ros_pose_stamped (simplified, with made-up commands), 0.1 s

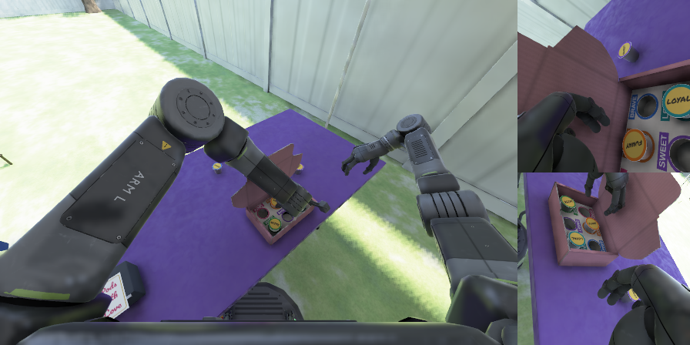R 530 -392 932, 0 0 -100, 3 100 0, 60, tips 15 9 124, 24 84 126, 6 84 125, -10 40 66, -21 39 60. L 437 -81 894, 13 24 -96, -98 20 -8, 59, tips 15 -9 124, 24 -84 125, 6 -84 126, -10 -40 66, -22 -39 59. Base. Head 0 49. Camera 74 -5 1453, 66 0 -76, 0 -100 0
right_pose: {position: {x: 0.5298, y: -0.3921, z: 0.9324}, orientation: {x: 0.017, y: 1.000, z: 0.001, w: 0.001}}
right_gripper: {position: 0.0599}
right_thumb: {thumb_x: 0.0152, thumb_y: 0.0092, thumb_z: 0.1242}
right_index: {index_x: 0.0240, index_y: 0.0842, index_z: 0.1255}
right_middle: {middle_x: 0.0060, middle_y: 0.0841, middle_z: 0.1254}
right_ring: {ring_x: -0.0100, ring_y: 0.0399, ring_z: 0.0661}
right_little: {little_x: -0.0210, little_y: 0.0389, little_z: 0.0596}
left_pose: {position: {x: 0.4372, y: -0.0808, z: 0.8940}, orientation: {x: -0.630, y: 0.764, z: 0.051, w: 0.129}}
left_gripper: {position: 0.0593}
left_thumb: {thumb_x: 0.0150, thumb_y: -0.0095, thumb_z: 0.1242}
left_index: {index_x: 0.0242, index_y: -0.0838, index_z: 0.1253}
left_middle: {middle_x: 0.0063, middle_y: -0.0838, middle_z: 0.1255}
left_ring: {ring_x: -0.0099, ring_y: -0.0401, ring_z: 0.0657}
left_little: {little_x: -0.0215, little_y: -0.0385, little_z: 0.0591}
base: {forward: 0.0000, left: 0.0000, turn_left: 0.000}
head: {pan: 0.001, tilt: 0.849}

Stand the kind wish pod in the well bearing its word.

right_pose: {position: {x: 0.5296, y: -0.3912, z: 0.9331}, orientation: {x: 0.017, y: 1.000, z: 0.001, w: 0.002}}
right_gripper: {position: 0.0605}
right_thumb: {thumb_x: 0.0153, thumb_y: 0.0094, thumb_z: 0.1249}
right_index: {index_x: 0.0240, index_y: 0.0844, index_z: 0.1255}
right_middle: {middle_x: 0.0059, middle_y: 0.0837, middle_z: 0.1253}
right_ring: {ring_x: -0.0100, ring_y: 0.0398, ring_z: 0.0660}
right_little: {little_x: -0.0206, little_y: 0.0390, little_z: 0.0597}
left_pose: {position: {x: 0.4027, y: -0.0660, z: 0.9394}, orientation: {x: -0.633, y: 0.762, z: 0.053, w: 0.126}}
left_gripper: {position: 0.0596}
left_thumb: {thumb_x: 0.0151, thumb_y: -0.0095, thumb_z: 0.1242}
left_index: {index_x: 0.0242, index_y: -0.0840, index_z: 0.1253}
left_middle: {middle_x: 0.0062, middle_y: -0.0840, middle_z: 0.1256}
left_little: {little_x: -0.0208, little_y: -0.0390, little_z: 0.0589}
